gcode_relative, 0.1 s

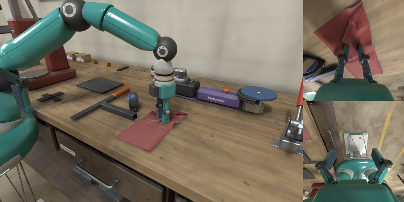R 495 42 204, 0 0 -100, 0 -100 0, 96. L 530 479 18, -2 2 -100, 87 -50 -2, 25. Camera 809 -7 346, -50 75 -43, 83 56 -1

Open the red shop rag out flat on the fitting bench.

T2 G91 G1 X-1.6 Y0.9 Z-0.2 A-0.1 B0.2 C0.0 S19.4
